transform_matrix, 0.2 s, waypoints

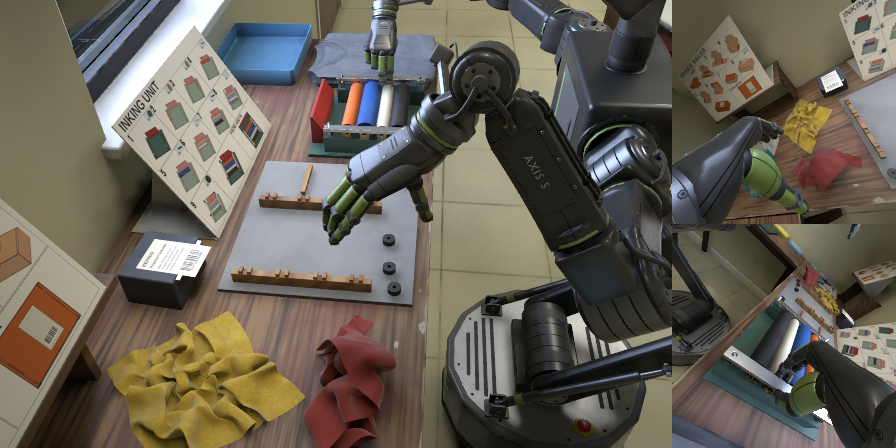R 462 -358 86, 3 3 -100, -1 100 3, 13, tips 14 32 124, 23 60 125, 6 61 125, -10 43 56, -22 42 51. L 400 447 329, 1 0 -100, -97 -25 -1, 96, tips 15 12 123, 21 -106 124, 4 -106 125, -13 -107 122, -28 -104 102. Base. Camera 347 999 829, 14 -72 -67, -99 -15 -5
right matrix: -1.000 -0.006 0.028 0.462 -0.005 1.000 0.029 -0.358 -0.028 0.028 -0.999 0.086; gripper: 0.013; thumb: 0.014 0.032 0.124; index: 0.023 0.060 0.125; middle: 0.006 0.061 0.125; ring: -0.010 0.043 0.056; little: -0.022 0.042 0.051
left matrix: 0.251 -0.968 0.007 0.400 -0.968 -0.251 0.004 0.447 -0.002 -0.007 -1.000 0.329; gripper: 0.096; thumb: 0.015 0.012 0.123; index: 0.021 -0.106 0.124; middle: 0.004 -0.106 0.125; ring: -0.013 -0.107 0.122; little: -0.028 -0.104 0.102
base: 0.000 0.000 0.000

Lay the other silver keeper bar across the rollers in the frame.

right matrix: -1.000 -0.006 0.026 0.462 -0.005 1.000 0.016 -0.359 -0.026 0.016 -1.000 0.086; gripper: 0.015; thumb: 0.014 0.030 0.124; index: 0.023 0.062 0.125; middle: 0.006 0.062 0.125; ring: -0.010 0.043 0.055; little: -0.021 0.042 0.051
left matrix: 0.251 -0.968 0.007 0.400 -0.968 -0.251 0.003 0.446 -0.001 -0.007 -1.000 0.330
